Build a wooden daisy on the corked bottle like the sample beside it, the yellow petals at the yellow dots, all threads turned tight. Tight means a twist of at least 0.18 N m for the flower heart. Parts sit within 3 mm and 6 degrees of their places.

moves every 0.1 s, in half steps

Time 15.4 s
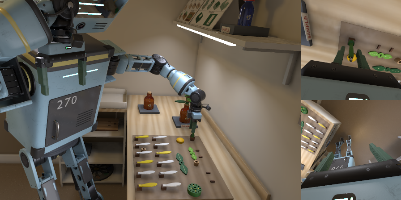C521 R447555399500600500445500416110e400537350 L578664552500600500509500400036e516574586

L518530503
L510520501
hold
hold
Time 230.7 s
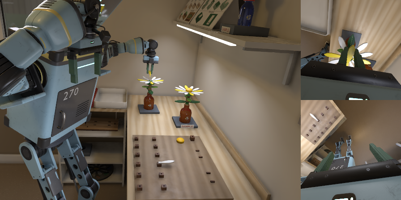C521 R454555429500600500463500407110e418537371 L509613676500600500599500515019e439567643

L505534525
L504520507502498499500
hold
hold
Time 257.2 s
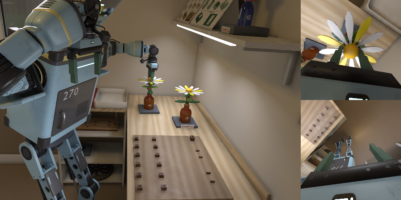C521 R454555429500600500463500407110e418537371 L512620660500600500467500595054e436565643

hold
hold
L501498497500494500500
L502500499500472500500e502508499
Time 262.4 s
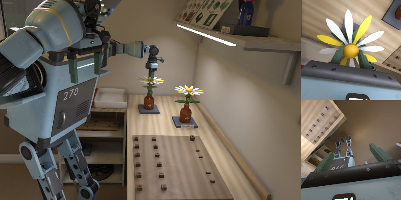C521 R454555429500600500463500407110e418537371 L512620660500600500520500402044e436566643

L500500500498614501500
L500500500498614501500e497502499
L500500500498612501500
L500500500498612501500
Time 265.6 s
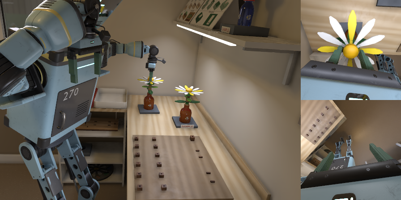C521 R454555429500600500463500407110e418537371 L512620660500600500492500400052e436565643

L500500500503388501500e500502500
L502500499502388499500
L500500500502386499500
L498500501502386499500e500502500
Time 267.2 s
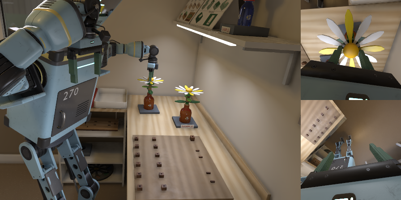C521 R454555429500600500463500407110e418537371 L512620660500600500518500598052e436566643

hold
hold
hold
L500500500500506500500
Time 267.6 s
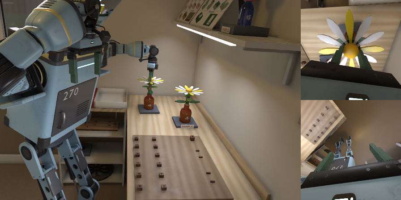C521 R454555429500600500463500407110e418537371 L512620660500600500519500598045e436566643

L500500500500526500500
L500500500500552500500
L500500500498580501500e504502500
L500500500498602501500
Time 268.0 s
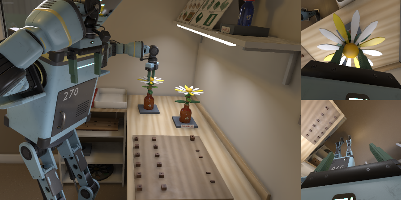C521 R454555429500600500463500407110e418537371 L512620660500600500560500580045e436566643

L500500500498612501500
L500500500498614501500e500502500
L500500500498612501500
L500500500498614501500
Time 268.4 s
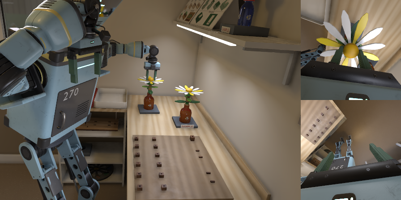C521 R454555429500600500463500407110e418537371 L512620660500600500599500510045e436566643

L500500500498614501500e500500500
L500500500498614501500
L500500500497612502500
L500500500497614502500e504502500
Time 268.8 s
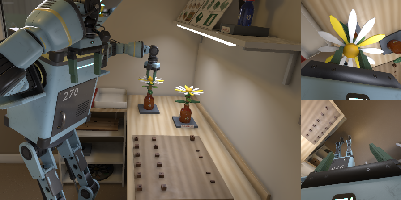C521 R454555429500600500463500407110e418537371 L512620660500600500574500433045e436565643

L500500500498614501500
L499500498498614501500
L499500498498614501500e500500500
L500500500498614501500
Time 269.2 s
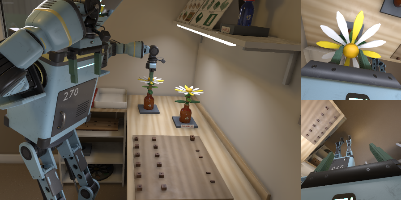C521 R454555429500600500463500407110e418538371 L512620660500600500499500400045e436565643

L500500500498612501500
L500500500498614501500e500502500
L500500500498614501500
L500500500498614501500
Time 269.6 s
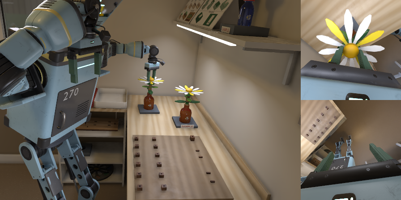C521 R454555429500600500463500407110e418537371 L512621660500600500432500426045e436566643

L499500498498612501500e500502500
L499500498498612501500
L500500500497614502500
L500500500497612502500e500500500
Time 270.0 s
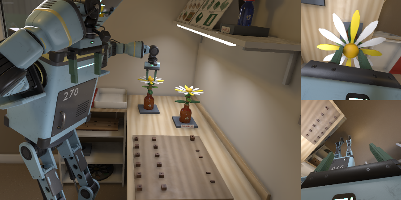C521 R454555429500600500463500407110e418538371 L512621660500600500401500511045e436565643

L499500498498592501500
L497500499498570501500
L498500501498538501500
hold
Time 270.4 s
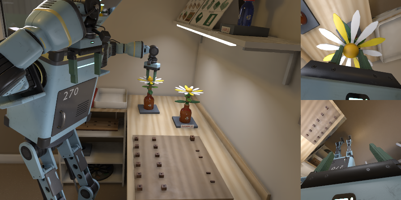C521 R454555429500600500463500407110e418537371 L512621660500600500414501551045e436565643

L500500500
hold
L500500500501500502510
L500500500501502502507
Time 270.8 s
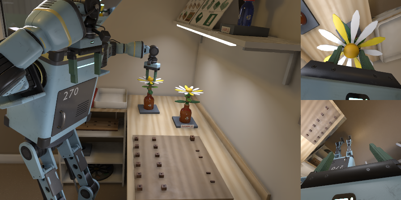C521 R454555429500600500463500407110e418537371 L512621660500600500414500551053e436565643

hold
L500500500500500500500
L500500500500494500500
L500500500500474500500
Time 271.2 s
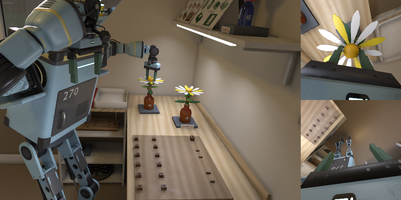C521 R454555429500600500463500407110e418537371 L512621660500600500412500548052e437565643

L500500500502448499500e497506499
L500500500502420499500
L500500500502398499500
L500500500502390499500e500500500
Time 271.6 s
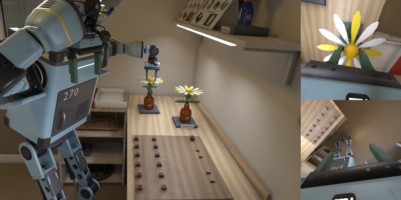C521 R454555429500600500463500407110e418537371 L512621660500600500401500487052e436565643

L500500500502386499500
L500500500500386500500
L500500500500386500500e503504501
L500502500501388502500
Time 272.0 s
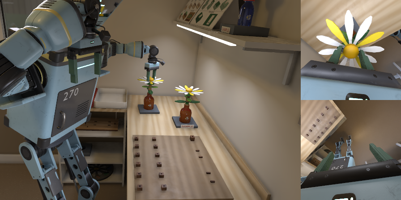C521 R454555429500600500463500407110e418537371 L512621660500600500443500418052e436565643

L500500500503386501500
L500500500503386501500e500502500
L499500498502386499500
L500500500502386499500
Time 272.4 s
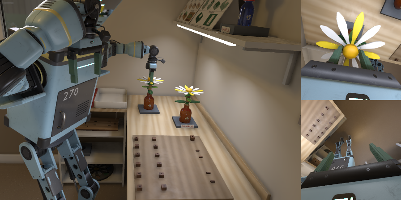C521 R454555429500600500463500407110e418537371 L512621660500600500523500403052e436566643

L498500501502388499500e500502500
L500500500502388499500
L500500500500386500500
L500498500500386500500e503502501
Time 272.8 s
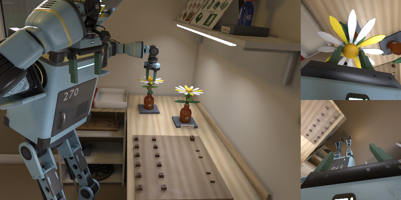C521 R454555429500600500463500407110e418538371 L512621660500600500588500452052e436565643

L500500500503388501500
L502500499503388501500
L500500500502386499500e500502500
L500500500502386499500
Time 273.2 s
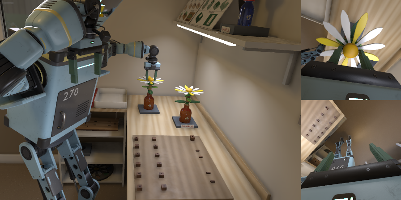C521 R454555429500600500463500407110e418538371 L512621660500600500595500533052e436566643

L500500500502386499500
L500500500502386499500e498504501
L500500500502390499500
L500500500500408500500
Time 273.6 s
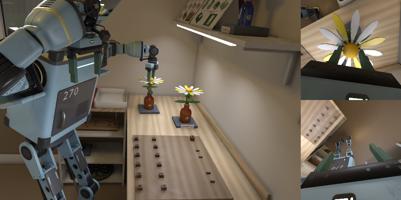C521 R454555429500600500463500407110e418537371 L512621660500600500542500591052e436566643

L500502500501432502500
L500500500501462502500
L500500500500486500488
hold
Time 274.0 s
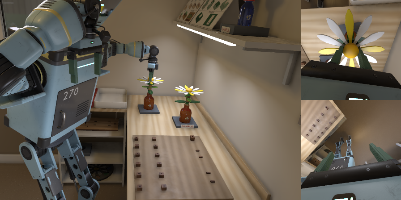C521 R454555429500600500463500407110e418537371 L512621660500600500518500598045e437565643

hold
hold
L500500500500506500500
L500500500500526500500e500506500
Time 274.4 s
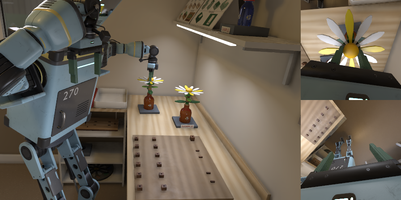C521 R454555429500600500463500407110e418537371 L512621660500600500522500598045e436565643

L500500500500552500500
L500500500500580500500
L500500500500602500500e500502500
L500500500497612499500
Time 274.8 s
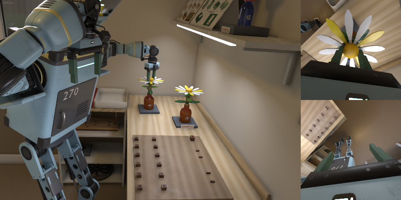C521 R454555429500600500463500407110e418537371 L512621660500600500576500565045e436566643

L500500500497612499500
L500500500497612499500e500500500
L500500500498612501500
L500500500498614501500
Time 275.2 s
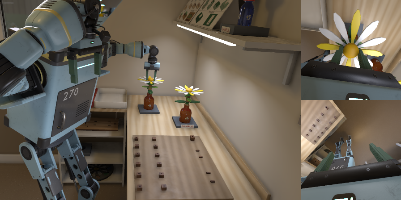C521 R454555429500600500463500407110e418538371 L512621660500600500599500489045e436566643

L500500500498614501500e500502500
L500500500498614501500
L500500500498614501500
L500500500498612501500e500500500
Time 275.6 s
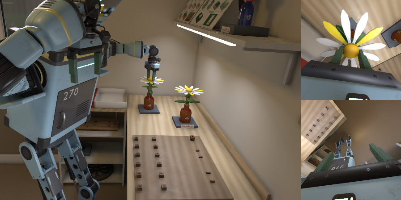C521 R454555429500600500463500407110e418537371 L512621660501600500558500418045e436565643

L500500500498614501500
L500500500498614501500
L500500500498614501500e504502500
L500500500498614501500
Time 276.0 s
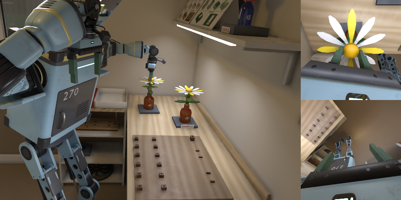C521 R454555429500600500463500407110e418537371 L512621660500600500478500403045e436565643

L499500498498612501500
L499500498498612501500e503502501
L499500498498614501500
L500500500498614501500
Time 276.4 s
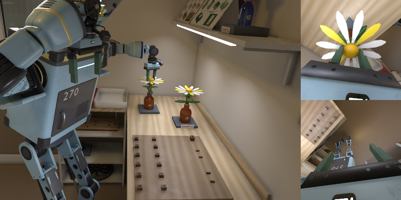C521 R454555429500600500463500407110e418537371 L512621660501600500418501442045e436566643

L500500500498612501500e503500501
L499500498498612501500
L499500498498612501500
L499500498499594503500e504502500
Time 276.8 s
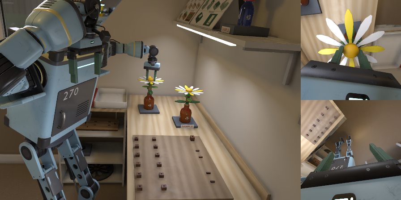C521 R454555429500600500463500407110e418537371 L512621660501600500404501529045e436565643

L500500500499570503500
L498500501498538501500
L498500501498514501500
hold
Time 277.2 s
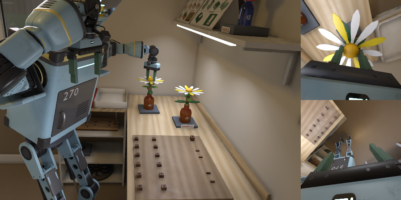C521 R454555429500600500463500407110e418537371 L512621660501600500414501552045e436566643

hold
L499500498501498502510
L499500498501500502507
hold
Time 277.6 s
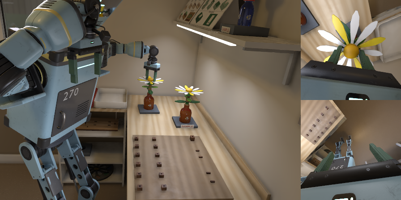C521 R454555429500600500463500407110e418537371 L512621660500600500414500552052e436565643

hold
L501500502500494500500
L501500502500474500500
L500500500500448500500
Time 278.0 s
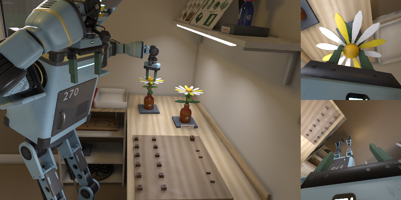C521 R454555429500600500463500407110e418537371 L512621660500600500408500540052e436565643

L500500500502420499500e500504500
L500500500502398499500
L500500500502388499500
L500500500501386502500e500502500
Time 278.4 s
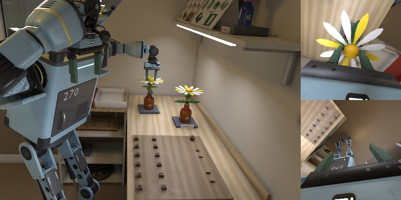C521 R454555429500600500463500407110e418538371 L512621660501600500403501477052e436565643

L499500498501386502500
L500500500502388499500
L500502500502386499500e500502500
L500500500502386499500
